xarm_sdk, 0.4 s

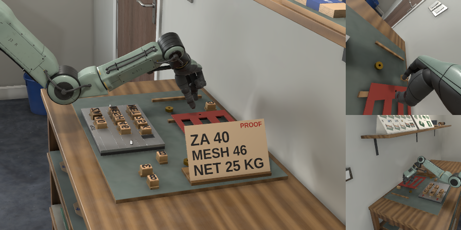R 764 -150 77, 29 -21 -93, 65 76 3, 26, tips 20 25 148, 20 88 150, 8 52 90, -13 49 79. Base. Camera -223 -1646 819, 47 78 -41, 87 -50 5
arm.set_servo_cartesian([763.9, -150.2, 77.0, 177.9, 20.8, 138.8])
arm.set_gripper_position(192)
arm.move_thumb(19.6, 24.7, 148.1)
arm.move_index(19.7, 87.6, 149.8)
arm.move_middle(7.9, 52.1, 89.5)
arm.move_ring(-13.4, 48.6, 79.4)
base.move(0.0, 0.0, 0.0)

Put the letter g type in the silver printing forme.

arm.set_servo_cartesian([832.1, -126.4, 72.2, 176.9, 27.7, 157.7])
arm.set_gripper_position(188)
arm.move_thumb(19.7, 24.6, 148.1)
arm.move_index(19.4, 86.4, 149.7)
arm.move_middle(7.7, 52.5, 89.2)
arm.move_ring(-13.4, 48.4, 79.2)
